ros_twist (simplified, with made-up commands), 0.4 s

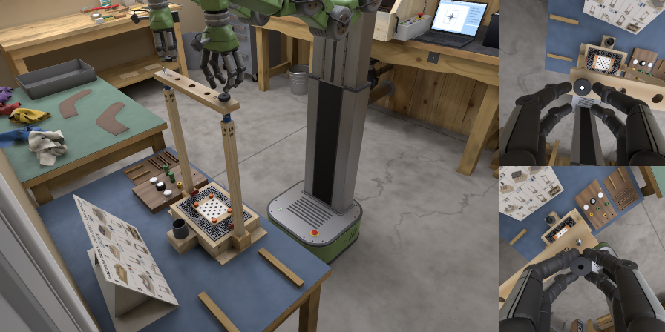R 660 -108 1295, 1 0 -100, -59 -81 0, 4, tips 19 -11 145, 18 9 145, -18 11 145, -18 -13 145. L 676 208 1299, 0 0 -100, 18 -98 0, 28, tips 18 22 147, 18 -22 146, -18 -22 147, -18 22 147. Base. Camera 1172 916 1663, -50 -63 -60, -75 65 -6

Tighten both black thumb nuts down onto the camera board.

right_twist: {linear: {x: 0.019, y: -0.008, z: -0.011}, angular: {x: 0.00, y: 0.00, z: 0.00}}
right_gripper: {position: 0.000}
right_thumb: {thumb_x: 0.000, thumb_y: 0.000, thumb_z: 0.000}
right_index: {index_x: 0.000, index_y: 0.000, index_z: 0.000}
right_middle: {middle_x: 0.000, middle_y: 0.000, middle_z: 0.000}
right_ring: {ring_x: 0.000, ring_y: 0.000, ring_z: 0.000}
left_twist: {linear: {x: 0.004, y: -0.001, z: -0.002}, angular: {x: 0.00, y: 0.00, z: 0.00}}
left_gripper: {position: 0.028}
left_thumb: {thumb_x: 0.000, thumb_y: 0.000, thumb_z: 0.000}
left_index: {index_x: 0.000, index_y: 0.000, index_z: 0.000}
left_middle: {middle_x: 0.000, middle_y: 0.000, middle_z: 0.000}
left_ring: {ring_x: 0.000, ring_y: 0.000, ring_z: 0.000}
cmd_vel: {linear: {x: -0.001, y: 0.001}, angular: {z: 0.001}}
